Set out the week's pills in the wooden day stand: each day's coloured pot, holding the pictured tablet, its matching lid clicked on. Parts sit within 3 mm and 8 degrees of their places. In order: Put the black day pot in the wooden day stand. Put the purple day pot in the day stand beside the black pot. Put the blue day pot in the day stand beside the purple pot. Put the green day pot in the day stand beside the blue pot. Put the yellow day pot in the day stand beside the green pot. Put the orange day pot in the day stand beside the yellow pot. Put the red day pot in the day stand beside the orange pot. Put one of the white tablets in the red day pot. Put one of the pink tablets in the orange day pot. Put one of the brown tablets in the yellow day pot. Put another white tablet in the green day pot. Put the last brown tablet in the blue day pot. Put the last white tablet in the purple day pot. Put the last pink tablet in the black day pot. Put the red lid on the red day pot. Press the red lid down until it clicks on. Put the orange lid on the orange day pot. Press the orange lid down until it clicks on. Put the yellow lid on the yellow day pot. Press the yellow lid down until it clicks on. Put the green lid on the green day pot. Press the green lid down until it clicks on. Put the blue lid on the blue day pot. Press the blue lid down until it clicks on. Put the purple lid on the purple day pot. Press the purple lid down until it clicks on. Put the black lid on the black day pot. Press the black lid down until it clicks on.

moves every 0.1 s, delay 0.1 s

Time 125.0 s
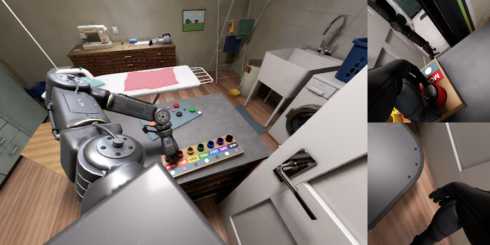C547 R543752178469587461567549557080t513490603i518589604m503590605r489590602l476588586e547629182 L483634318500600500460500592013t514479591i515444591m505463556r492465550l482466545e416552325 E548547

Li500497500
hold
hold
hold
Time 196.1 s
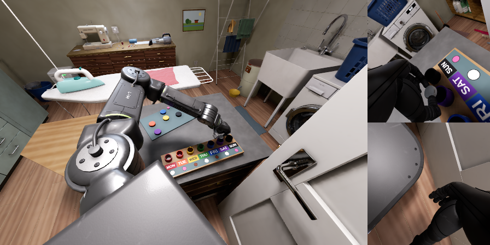C547 R543752178469587461566549557080t513490603i518589604m503590605r489590602l476588586e547629182 L548628342499600500405500468010t515476590i515446592m505463556r492465550l482466545e458556346 E548547

hold
hold
L500505500
L500510500
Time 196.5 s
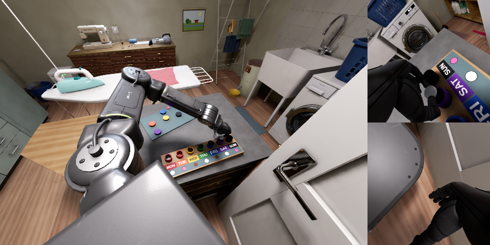C547 R543752178469587461567549557080t513490603i518589604m503590605r489590602l476588586e547629182 L549629342500600500405499469010t514476590i515446592m505463556r492465550l482466545e458556346 E548547

L500513500
L500511500
L499508500
L499505499t500499500
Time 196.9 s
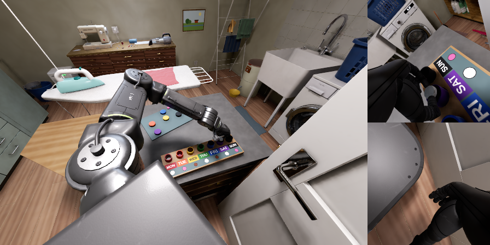C547 R543752178469587461567549557080t513490603i518589604m503590605r489590602l476588586e547629182 L549633342499600500405499469010t514476590i515446592m505463556r492465550l482466545e459558346 E548547

Li500501500
Lt500501500i500499500
Li500498500
Lt500502500i500498500
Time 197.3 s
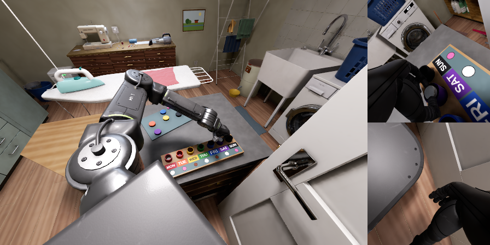C547 R543752178469587461567549557080t513490603i518589604m503590605r489590602l476588586e547629182 L549633342500600500405500469011t514478591i515444592m505463556r492465550l482466545e459558346 E548547

Lt500503500i500497500
Lt499504500i499497500
Li499497500
Lt500500499i499497500
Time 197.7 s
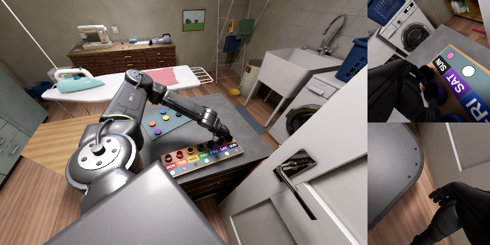C547 R543752178469587461567549557080t513490603i518589604m503590605r489590602l476588586e547629182 L549633342500600500405500469016t514481591i514442591m505463556r492465550l482466545e459558346 E548547

hold
Lt500499500
hold
hold
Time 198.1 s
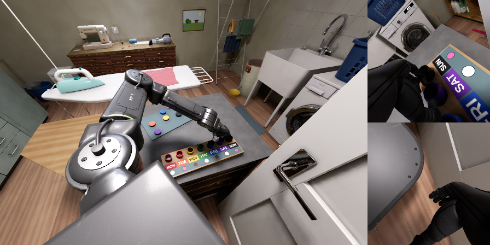C547 R543752178469587461567549557080t513490603i518589604m503590605r489590602l476588586e547629182 L549633342500600500405500469017t514480590i514440591m505463556r492465550l482466545e459558346 E548547

hold
L500495500i500500501
L501491501500499500500
L503485508500496500500m500500502r500500501l500500501
L506482516500492500500i500500499m500501504r500500502l501501502
